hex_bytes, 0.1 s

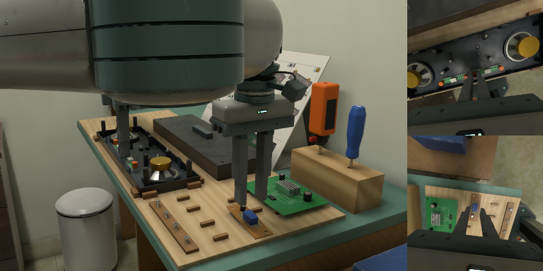R 79 298 592, 0 100 0, -90 0 -43, 30. L -198 327 885, -2 100 0, 33 0 -95, 12. Base. Camera 1167, 0 31 95, 100 1 0

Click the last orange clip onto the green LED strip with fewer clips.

800800800800800800C4C800800800800800800FFF800800800
